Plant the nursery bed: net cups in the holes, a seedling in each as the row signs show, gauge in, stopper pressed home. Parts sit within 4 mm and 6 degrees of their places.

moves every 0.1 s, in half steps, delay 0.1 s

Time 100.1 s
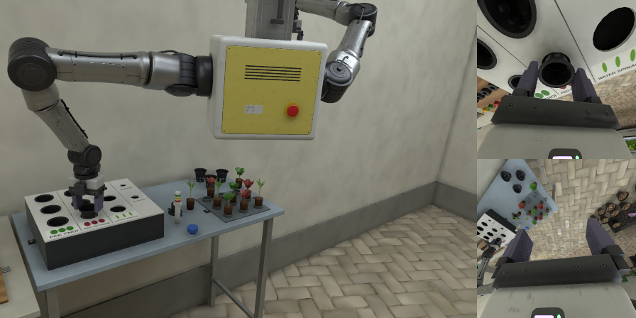C519 R553516673500600500598500520094e612485619 L387647524500600501599500485059e375529484

L500520500e488510528
L500506500
hold
hold
hold
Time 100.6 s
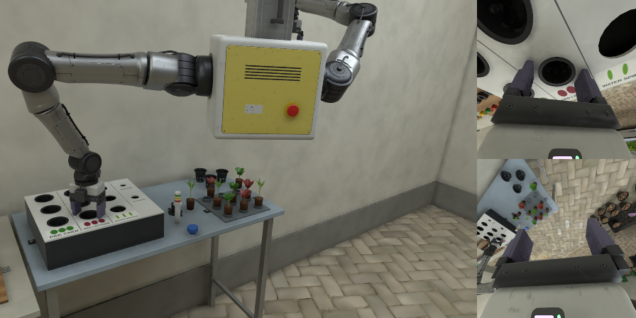C519 R553516673500600500598500520094e612485619 L387651524500600501599500485072e372531491

hold
L506482506e503490497
L514464520500498500504e504480495
L533460546
L552468569500496500500
L564478589500494500500
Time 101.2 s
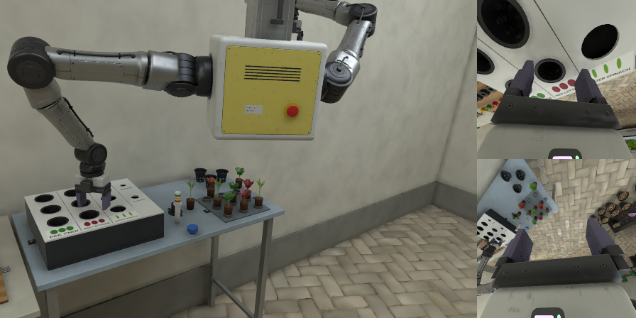C519 R553516672500600500598500520094e612485619 L392644530500600501599500486072e372529490

L567486592500494500500
L566490594500496500500
L567494592500494500500
L569496593500494500500
L569496593500494500500
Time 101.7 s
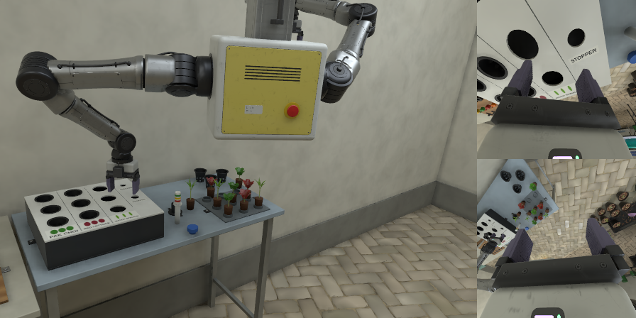C519 R553516673500600500598500520094e612485619 L409641555500600500600500492076e367539508

L567496592500496500500
L566498594500496500500e507542617
L568498594500494500500e515538620
L568498594500494500500e523534619
L567498592501494498500e532532611
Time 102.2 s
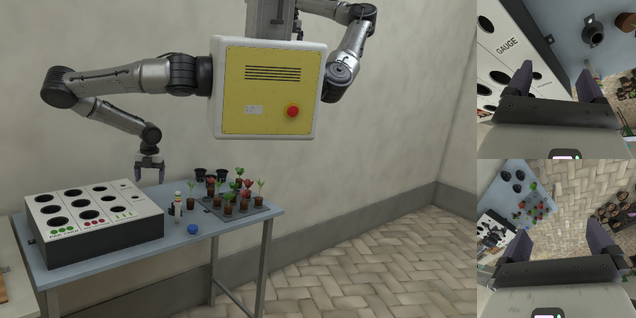C519 R553516673500600500598500520094e612485619 L427640579500600500600500497076e368551537

L567498592501494498500e538524609
L567498592500494500500e545524605
L568498594e551524601
L569498593500496500500e556522594
L567498592502494501500e560518589
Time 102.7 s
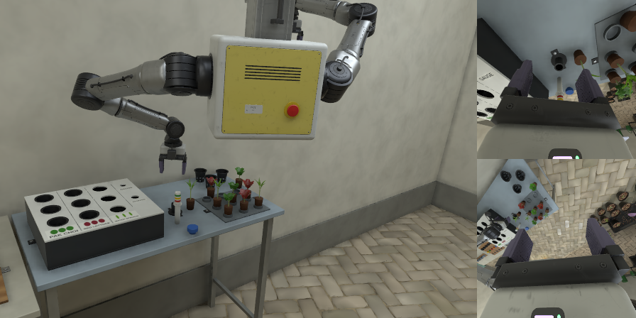C519 R553516673500600500598500520094e612485619 L445640604500600500600500501076e378558566

L567500592502494501500e562514584
L567502592500494500500
L567506592500494500500
L567512592
L568520590501496498500
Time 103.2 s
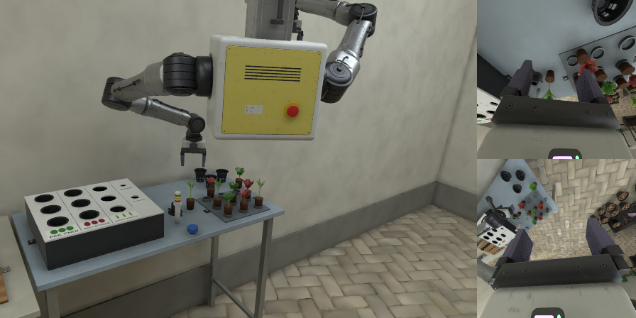C519 R553516673500600500598500520094e612485619 L462641628499600500600501507076e395563588

L565526587501494498500
L557538580502494501500e585524547
L549550566502496501500e580526537
L533554546
L517552525
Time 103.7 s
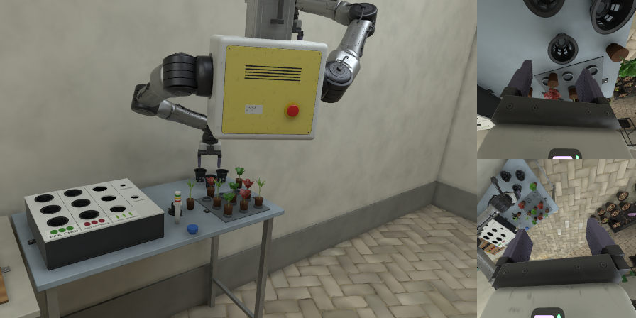C519 R553516673500600500598500520094e612485619 L477650648500600500599500511076e417570601

L503540510
L501528503
hold
L498506499
L498500499500498500500
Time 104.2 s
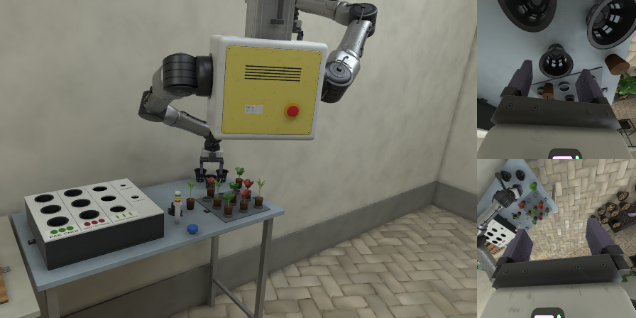C519 R553516673500600500598500520094e612485619 L479658650500600500599500511076e424575602

hold
hold
L500514500
L498526499500500500497
L501530498
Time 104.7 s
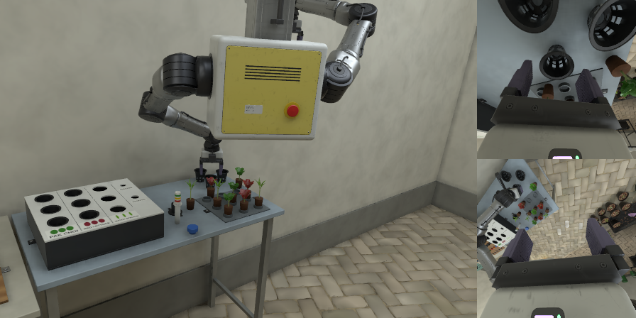C519 R553516673500600500598500520094e612485619 L478660650500600500599500512076e424576602

L500524500
L500514500
hold
L499500502500500500497
hold
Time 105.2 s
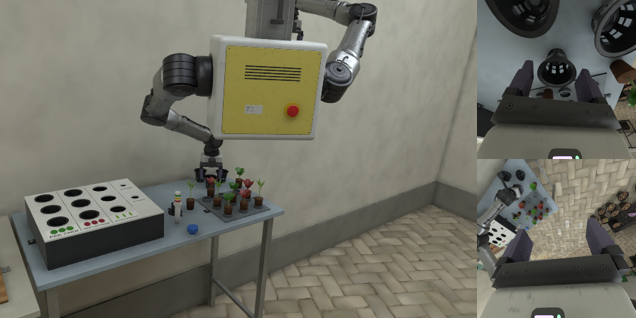C519 R553516673500600500598500520094e612485619 L478664650500600500599500512070e426579601

L500500500500500500497
hold
L498500499500500500497
hold
L500500500500500500497
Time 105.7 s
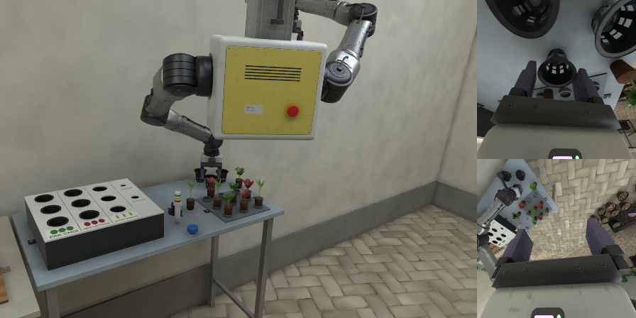C519 R553516673500600500598500520094e612485619 L478664650500600500599500511064e426579601

hold
L500500500500500500497
L500500500
L500500500500500500497
hold
